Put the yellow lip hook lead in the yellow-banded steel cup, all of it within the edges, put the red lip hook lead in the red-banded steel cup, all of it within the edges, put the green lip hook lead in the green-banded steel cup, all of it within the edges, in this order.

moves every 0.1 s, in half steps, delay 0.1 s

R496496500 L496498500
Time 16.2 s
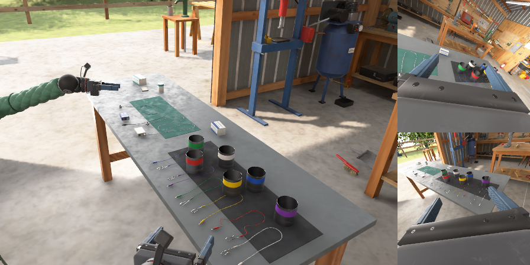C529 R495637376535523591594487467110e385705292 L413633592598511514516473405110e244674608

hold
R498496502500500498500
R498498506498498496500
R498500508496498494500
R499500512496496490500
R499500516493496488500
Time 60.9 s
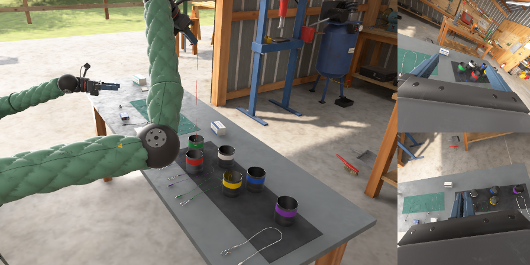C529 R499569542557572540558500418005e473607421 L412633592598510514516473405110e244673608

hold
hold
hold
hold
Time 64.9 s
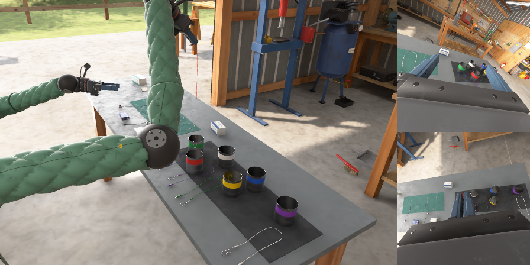C529 R499569542557572540558500418005e473607421 L412633592598510514516473405110e244673608

hold
hold
hold
hold
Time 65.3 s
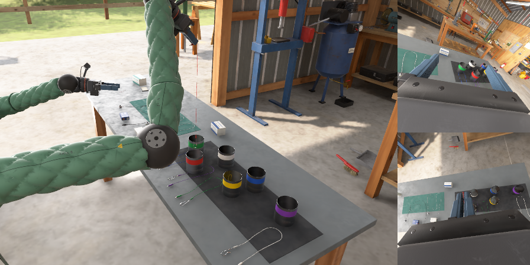C529 R499569542557572540558500418005e473607421 L412633592598510514516473405110e244673608

hold
hold
hold
hold
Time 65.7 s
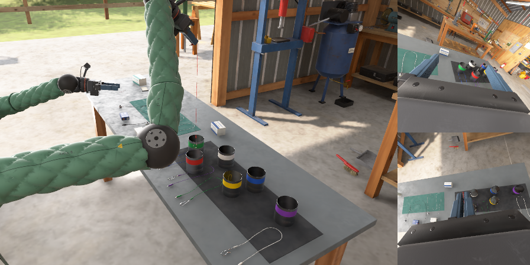C529 R499569542557572540558500418005e473607421 L412633592598510514516473405110e244673608

hold
hold
hold
hold
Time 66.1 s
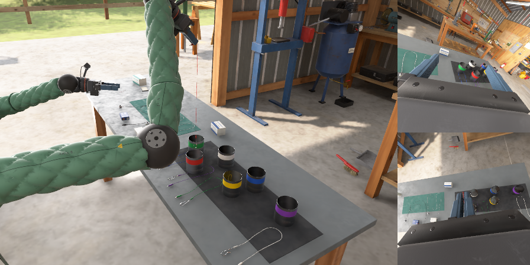C529 R499569542557572540558500418005e473607421 L412633592598510514516473405110e244673608

hold
hold
hold
hold
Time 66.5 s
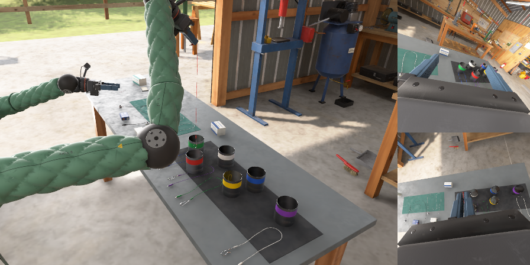C529 R499569542557572540558500418005e473607421 L412633592598510514516473405110e244673608

hold
hold
hold
hold
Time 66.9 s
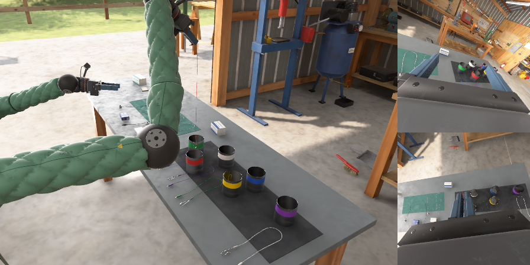C529 R499569542557572540558500418005e473607421 L412633592598510514516473405110e244673608

hold
hold
hold
hold
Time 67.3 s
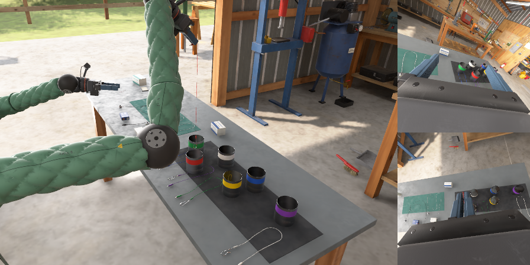C529 R499569542557572540558500418005e473607421 L412633592598510514516473405110e244673608

hold
hold
hold
hold
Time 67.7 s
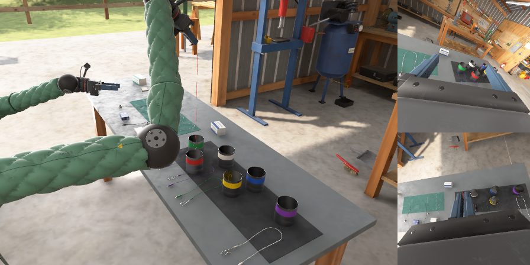C529 R499569542557572540558500418005e473607421 L412633592598510514516473405110e244673608

hold
hold
hold
R498514492
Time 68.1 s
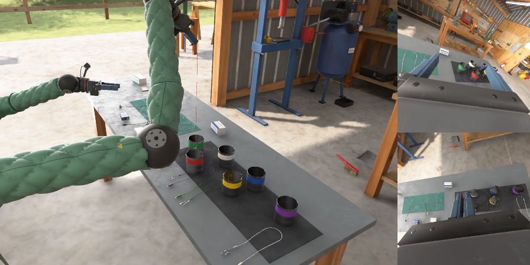C529 R499569542557572540558500418005e473607421 L412633592598510514516473405110e244673608

R495534488498502502500
R491552484498502504500
R485562485496500506500
R477568481496500506500
